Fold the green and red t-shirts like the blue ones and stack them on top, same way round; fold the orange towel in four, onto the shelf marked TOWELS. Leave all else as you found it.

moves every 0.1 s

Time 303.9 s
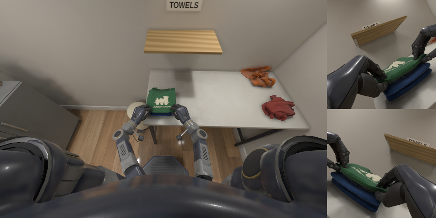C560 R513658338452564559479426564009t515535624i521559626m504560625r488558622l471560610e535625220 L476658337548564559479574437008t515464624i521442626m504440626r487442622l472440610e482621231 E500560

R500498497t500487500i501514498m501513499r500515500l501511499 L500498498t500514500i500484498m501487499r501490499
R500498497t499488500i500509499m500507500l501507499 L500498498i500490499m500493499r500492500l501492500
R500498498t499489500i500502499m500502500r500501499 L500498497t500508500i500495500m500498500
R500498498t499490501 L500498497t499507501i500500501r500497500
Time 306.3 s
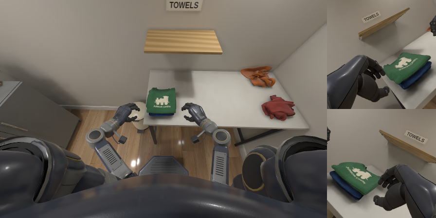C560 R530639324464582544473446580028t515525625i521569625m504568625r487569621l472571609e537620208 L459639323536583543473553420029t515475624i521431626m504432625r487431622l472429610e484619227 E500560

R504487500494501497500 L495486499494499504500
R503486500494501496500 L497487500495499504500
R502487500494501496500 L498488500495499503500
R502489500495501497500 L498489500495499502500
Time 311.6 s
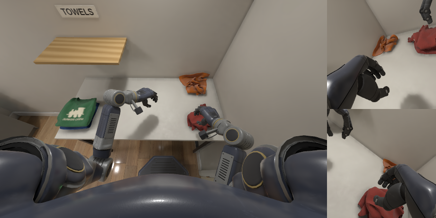C560 R546633312484596522485476596028t515525625i521569625m504568625r487569621l472571609e536621210 L484634338521598508431520431029t515475624i521431626m504432625r487431622l472429610e432629253 E500560

R519503488494507496500 L538503504497517507500
R520503488494507497500e505501500 L538503500498516508500e484482547
R520504489494506497500e506502501 L538505499498516508500
R519507490494505497500 L538507500499516508500
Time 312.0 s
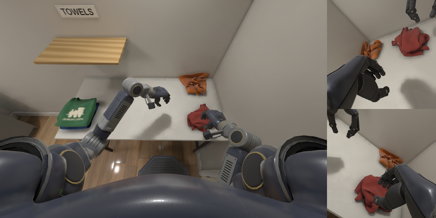C560 R553635308490598516492484598028t515525625i521569625m504568625r487569621l472571609e536620210 L498636338510599501416509447029t515475624i521431626m504432625r487431622l472429610e423621274 E500560

R520510491494506497500 L539509500499516508500
R521513491494506497500e501501501 L538510499499517508500
R521516491494506497500e502501500 L538510499500517508500
R521518491494506497500 L538511499500516508500
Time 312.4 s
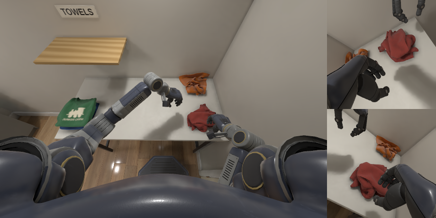C560 R563642304496600506502494600028t515525625i521569625m504568625r487569621l472571609e536621210 L516641339495600498404495473029t515475624i521431626m504432625r487431622l472429610e430612292 E500560

R519518493495505497500 L534511499499514507500
R516515495496504497500 L529510499499512506500
R511511496497503498500 L520507499500509504500
R507506497498502499500 L512504499500505502500
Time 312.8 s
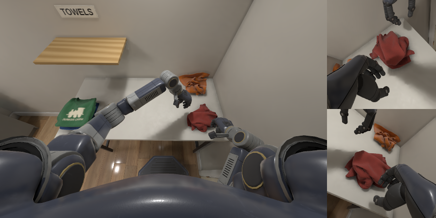C560 R569648302499600500507500600028t515525625i521569625m504568625r487569621l472571609e535621211 L526645339487599498402486489028t515475624i521431626m504432625r487431622l472429610e441605301 E500560

R503502498 L505502499500502501500
hold
hold
hold
L499499499
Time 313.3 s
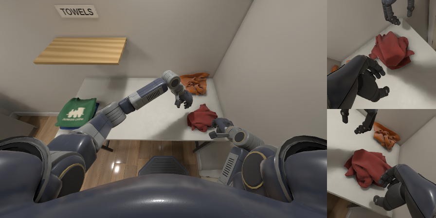C560 R570648301500600500508500600028t515525625i521569625m504568625r487569621l472571609e535621212 L528646339486599498401486490028t515475624i521431626m504432625r487431622l472429610e443605302 E500560

R499499499 L498499499
hold
hold
hold
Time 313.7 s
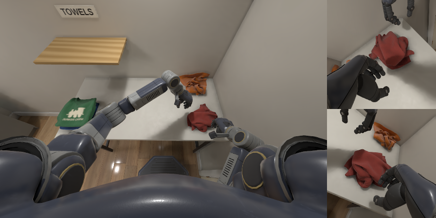C560 R570648301500600500508500600028t515525625i521569625m504568625r487569621l472571609e535621212 L527646339486599498401486490028t515475624i521431626m504432625r487431622l472429610e443605302 E500560

R499497502500502500500t500491500i500508501m500509501r500509500l500509500 L496499498
R499494506500505500500t500486500i500514501m500514501r500513500l501511500 L492497497501498499500
R498491513500509500500r500512500l501509500 L485495496501496498500
R497488519500513500500l501505500 L479494495501494498500
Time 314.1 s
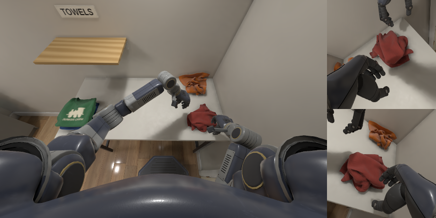C560 R570645306500600500518500598053t515513625i521581626m504581626r487581621l473581609e537623214 L523644338488599499402488486028t515475624i521431626m504432625r487431622l472429610e439607300 E500560

R497486524500516500500l500504500 L473492493501492497500e476511485
R497487527500518500500 L470491492501492497500
R498489528500519500500 L469491492500491497500
R499491527500519500500 L470491492500491497500
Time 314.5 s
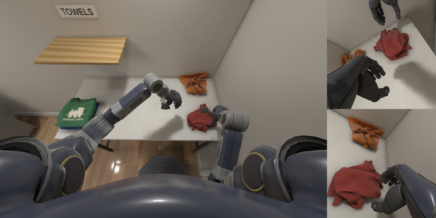C560 R569640318500600500543501590056t515511625i521582626m504582626r487582621l473585609e545629227 L510641334493600499404493473028t515475624i521431626m504432625r487431622l472429610e429612291 E500560

R499494527501519500500 L470491493501491497500
R499498526501520500500 L470491492501492497500
R499501526500520500500 L469491492501492497500
R500503526500519500500 L469491493501491497500
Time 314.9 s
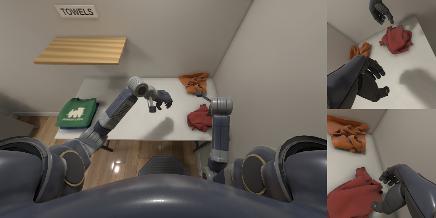C560 R569640330500600500568500573056t515511625i521582626m504582626r487582621l473585609e552631242 L497637332499600500408499461028t515475624i521431626m504432625r487431622l472429610e423619279 E500560

R500505526500519500500 L470490493501491496500e491510471
R500508525500519500500 L470490492502491496500e494511469
R500511525500519500500 L469491492503491496500e499512466
R501513525501519500500 L469491492503492495500
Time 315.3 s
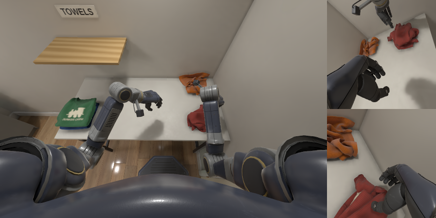C560 R569644341500600500586500551056t515511625i521582626m504582626r487582621l473585609e555630257 L484633329505600504415507448028t515475624i521431626m504432625r487431622l472429610e421624264 E500560

R502516524501519500500 L470491493503492495500
R502519523500519500500 L471491493503491496500
R501519522500517500500 L473492493502492496500
R501517518500514500500 L476493494502493497500
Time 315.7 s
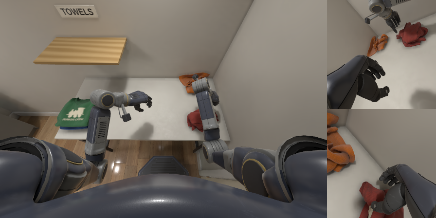C560 R569652351500600500596500527056t515511625i521582626m504582626r487582621l473585609e556627270 L472629326512599509422515439028t515475624i521431626m504432625r487431622l472429610e427629250 E500560

R501513512501510500500 L483495495502495498500
R501508507501507500500 L490497496501497499500
hold
R500500500
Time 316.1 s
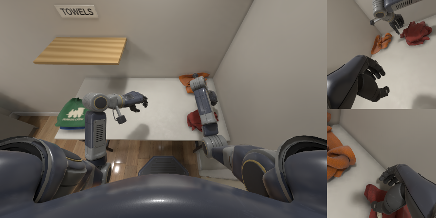C560 R569655354500600500598500518056t515511625i521582626m504582626r487582621l473585609e555625274 L468628325513598512425517436028t515475624i521431626m504432625r487431622l472429610e432630246 E500560

hold
hold
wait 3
L501500499
hold
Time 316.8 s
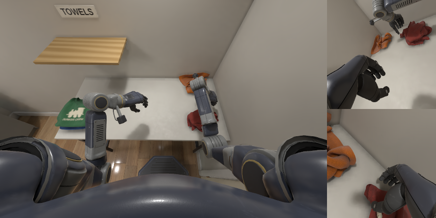C560 R569655354500600500598500518056t515511625i521582626m504582626r487582621l473585609e555625274 L469628325513599511425517436028t515475624i521431626m504432625r487431622l472429610e432630246 E500560

hold
hold
R501504499
R502510499
R504515499
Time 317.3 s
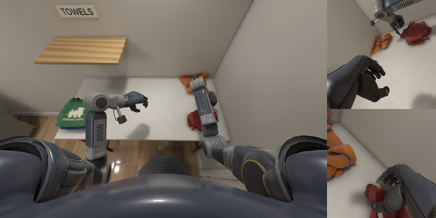C560 R570658354500600500598500518056t515511625i521582626m504582626r487582621l473585609e555626274 L469628325513599511425517436028t515475624i521431626m504432625r487431622l472429610e432630246 E500560

R504519499
R504521499
R504521498
R504516498
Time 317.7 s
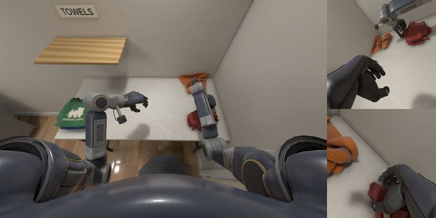C560 R572667354500600500598500518056t515511625i521582626m504582626r487582621l473585609e555627271 L469628325513599511425517436028t515475624i521431626m504432625r487431622l472429610e432630246 E500560

R503511499
R501506499
hold
hold
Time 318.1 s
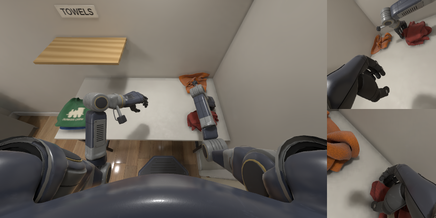C560 R572670354500600500598500518056t515511625i521582626m504582626r487582621l473585609e555627271 L469628325513599511425517436028t515475624i521431626m504432625r487431622l472429610e432630246 E500560

hold
Rt500506500i500496500m500494500r500495500l500495500
hold
Ri500496500r500495500l500495500
Rt500504500i500494500m500494500r500495500l500495500
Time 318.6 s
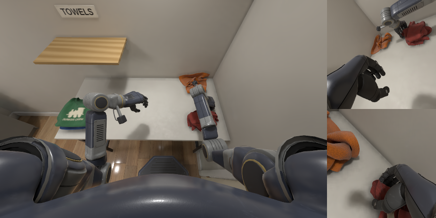C560 R572670354500600500598500518046t515516625i521578626m504577626r487577621l473579609e555627271 L469628325513599511425517436028t515475624i521431626m504432625r487431622l472429610e432630246 E500560

Rt500504500i500494500m500494500r500495500l500495500
Rt500504500i500494500m500494500r500495500l500495500
Rt500505500i500493500m500494500r500495500l500495500
Rt500505500i500493500m500494500r500495500l500495500
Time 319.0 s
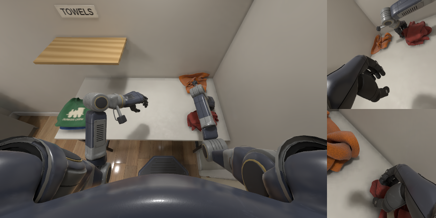C560 R572670354500600500598500518035t515520625i521572626m504570626r487572621l473574609e555627271 L469628325513599511425517436028t515475624i521431626m504432625r487431622l472429610e432630246 E500560

Rt500505500i500493500m500494500r500495500l500495500
Rt500506499i500493499m500494499r500495500l500495500
Rt500506499i500493499m500494499r500495500l500495500
Rt500505500i500494500m500494500r500495500l500495500
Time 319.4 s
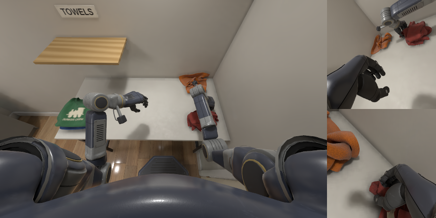C560 R572670354500600500598500518018t515528624i521562625m504562625r487565622l472567609e555627271 L469628325513599511425517436028t515475624i521431626m504432625r487431622l472429610e432630246 E500560

Rt500504500i500496500m500495500r500495500l500495500
Rt500504500i500495500m500495500r500495500l500495500
Rt500505500i500494500m500494500r500495500l500495500
Rm500495500r500495500l500495500
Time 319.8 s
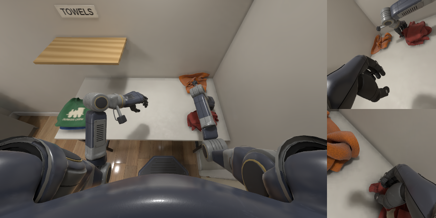C560 R572670354500600500598500518008t515532624i521556626m504555626r487559622l472560609e555627271 L469628325513599511425517436028t515475624i521431626m504432625r487431622l472429610e432630246 E500560

Rt500505500i500494500m500495500r500495500l500495500
Rt500505500i500494500m500494500r500495500l500495500
Rt500506500i500493499m500494500r500495500l500495500
Rt500506499i500494498m500494499r500495500l501495500
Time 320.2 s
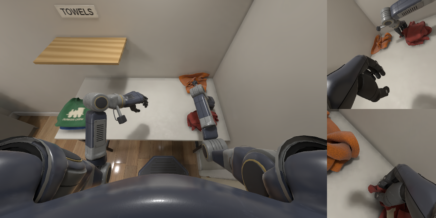C560 R572670354500600500598500518001t515534625i521551626m504551627r487553622l472554609e555627271 L469628325513599511425517436028t515475624i521431626m504432625r487431622l472429610e432630246 E500560

Rt500505499i500497499m500497499r500494500l501494500
Rt501515495i499492497m500495497r500495500
Rt502525490i498486494m501492495
Rt503532486i498482492m501490494
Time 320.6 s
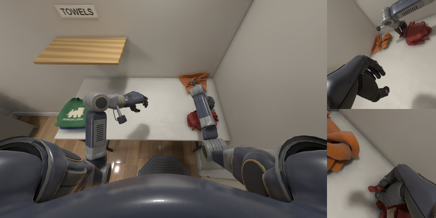C560 R572670354500600500598500518000t514536625i519551626m504550626r487547622l473549609e555627271 L469628325513599511425517436028t515475624i521431626m504432625r487431622l472429610e432630246 E500560

hold
hold
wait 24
R500496499500499500500
R499490498500498499500
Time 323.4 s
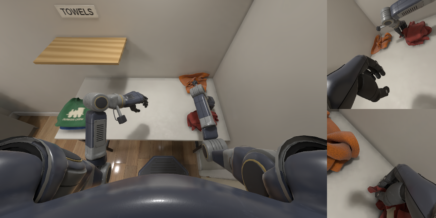C560 R572669354500600500598500519000t515537625i521550626m504550626r487547622l473549609e555627271 L469628325513599511425517436028t515475624i521431626m504432625r487431622l472429610e432630246 E500560

R497481497501497498500
R495473496501495498500
R493466495501494497500
R492462495501493497500
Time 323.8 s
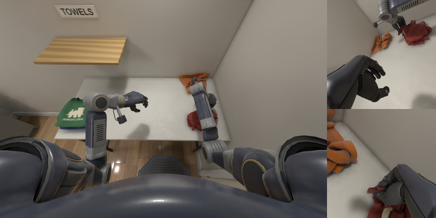C560 R570658353503600502597496525000t515537625i521550626m504550626r487547622l473549609e555627269 L469628325513599511425517436028t515475624i521431626m504432625r487431622l472429610e432630246 E500560

R492461495500493497500
R492462495501493496500
R490463496502491496500
R490464496504490496500
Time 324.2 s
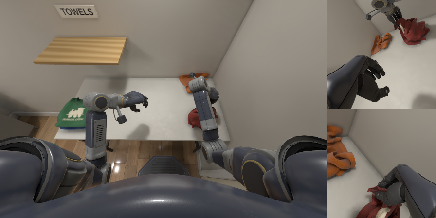C560 R567642351508600504593491537000t515537625i521550626m504550626r487547622l473549609e555627270 L469628325513599511425517436028t515475624i521431626m504432625r487431622l472429610e432630246 E500560

R489465496505489496500e504500500
R488466495505488496500
R488465496505488496500
R488466496505489495500
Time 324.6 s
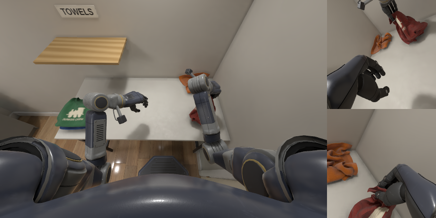C560 R562627350513598514584482551000t515537625i521550626m504550626r487547622l473549609e556627270 L469628325513599511425517436028t515475624i521431626m504432625r487431622l472429610e432630246 E500560

R487466496505489495500
R486467496505488496500
R487467496506488496500
R487468496506488496500
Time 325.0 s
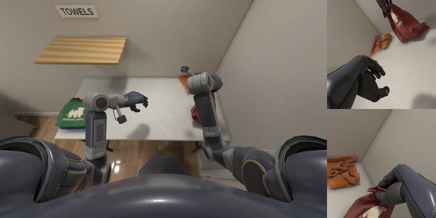C560 R556612349516596524572472563000t515537625i521550626m504549626r487547622l473549609e556626272 L469628325513599511425517436028t515475624i521431626m504432625r487431622l472429610e432630246 E500560

R487469497505488496500
R487469497505489496500
R488470497505489496500
R488471497506488496500
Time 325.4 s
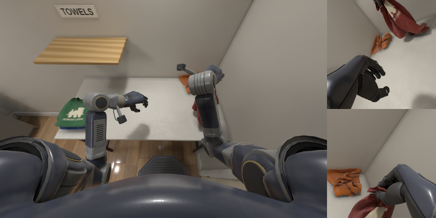C560 R551600349517593534561463571000t515537625i521550626m504549626r487547622l473549609e556625276 L469628325513599511425517436028t515475624i521431626m504432625r487431622l472429610e432630246 E500560

R489471497507488497500
R490471498507489499500
R491472498507489501500
R492473498507488501500
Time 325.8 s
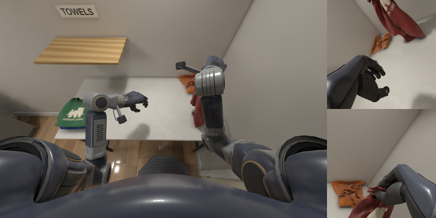C560 R546586348512588547545453576000t515537625i521550626m504549626r487547622l473549609e556622281 L469628325513599511425517436028t515475624i521431626m504432625r487431622l472429610e432630246 E500560

R492473498507488501500e506493511
R492473498507489501500
R492474498508489501500
R492475498508489502500
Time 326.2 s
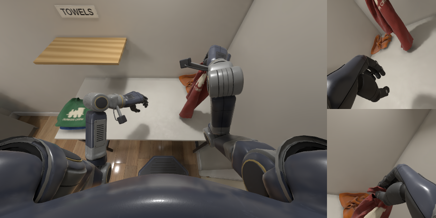C560 R542575348502582557532445577000t515537625i521550626m504549626r487547622l473549609e557619286 L469628325513599511425517436028t515475624i521431626m504432625r487431622l472429610e432630246 E500560

R492475499507488502500
R492474499507488501500
R492475499508489501500
R493476499508489501500
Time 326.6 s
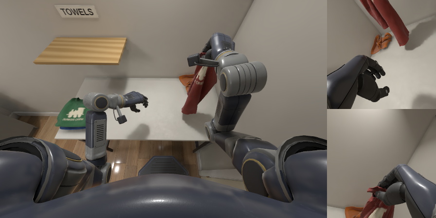C560 R538564349489575565520438576000t515537625i521550626m504549626r487547622l473549609e559616290 L469628325513599511425517436028t515475624i521431626m504432625r487431622l472429610e432630246 E500560

R493477500508489501500
R493477500507488501500
R494478500507488502500
R494479501507489502500
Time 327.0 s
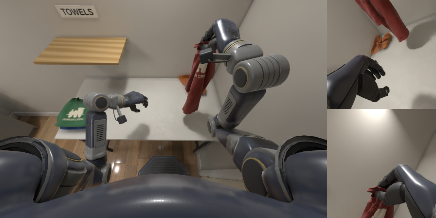C560 R534555349478569569509431572000t515537625i521550626m504549626r487547622l473549609e561613293 L469628325513599511425517436028t515475624i521431626m504432625r487431622l472429610e432630246 E500560

R494481501507490501500
R495483501506491501500
R497488500505494501500
R498493499503496500500
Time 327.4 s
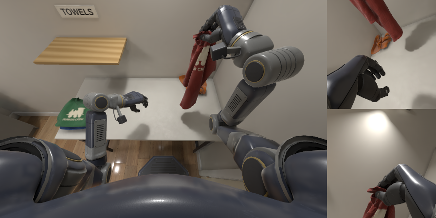C560 R531546350466561572500424565000t515537625i521550626m504549626r487547622l473549609e562612295 L469628325513599511425517436028t515475624i521431626m504432625r487431622l472429610e432630246 E500560

R499497499
hold
hold
hold
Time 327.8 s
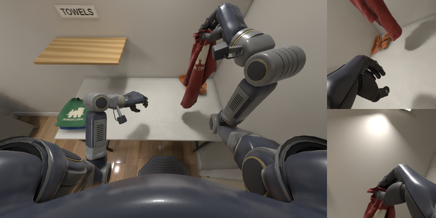C560 R531546351465560572499423564000t515537625i521550626m504549626r487547622l473549609e562611295 L469628325513599511425517436028t515475624i521431626m504432625r487431622l472429610e432630246 E500560

hold
hold
R501500498
hold
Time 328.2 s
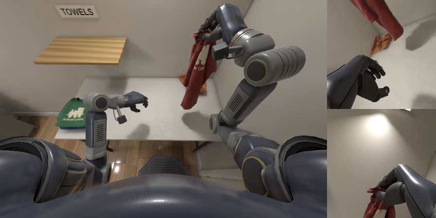C560 R531546350465560572499423564000t515537625i521550626m504549626r487547622l473549609e562612295 L469628325513599511425517436028t515475624i521431626m504432625r487431622l472429610e432630246 E500560

hold
hold
hold
hold
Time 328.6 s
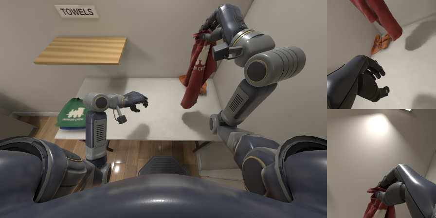C560 R531546350465560572499423564000t515537625i521550626m504549626r487547622l473549609e562612295 L469628325513599511425517436028t515475624i521431626m504432625r487431622l472429610e432630246 E500560

hold
hold
hold
hold
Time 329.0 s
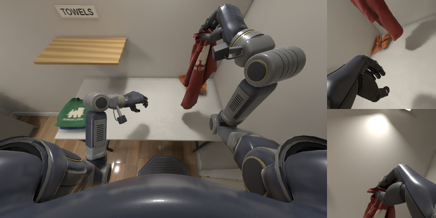C560 R531546350465560572499423564000t515537625i521550626m504549626r487547622l473549609e562612295 L469628325513599511425517436028t515475624i521431626m504432625r487431622l472429610e432630246 E500560

L500498500499500498500t500505500i500495500m500495500r500495500l500495500
L500497502497499496500t500513500i500487500m500487500r500488500l500489500
L499495504494497494500t500515500i500485500m500485500r500487500l501488500
L499492506491496492500r500489500
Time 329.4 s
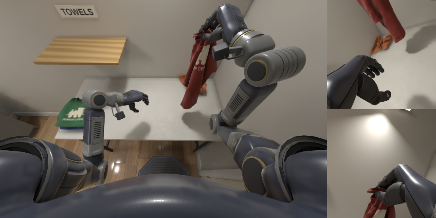C560 R531546350465560572499423564000t515537625i521550626m504549626r487547622l473549609e562612295 L469627326518598507427518434050t515485625i521421626m504421625r487421622l473419610e428629249 E500560

L501490509489496490500l500494499
L502489510488495488500
L503489510488495487500
R500499498 L504489510488495487500
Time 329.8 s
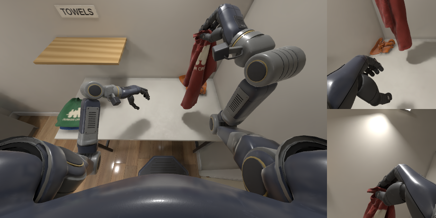C560 R531546350465561572499423564000t515537625i521550626m504549626r487547622l473549609e563612295 L470622330534594492435517426060t515490624i521416626m504416625r487416622l473413609e420625257 E500560

L505488510487495488500
L505488510487494488500
L506489511487494488500
L507490510488495487500
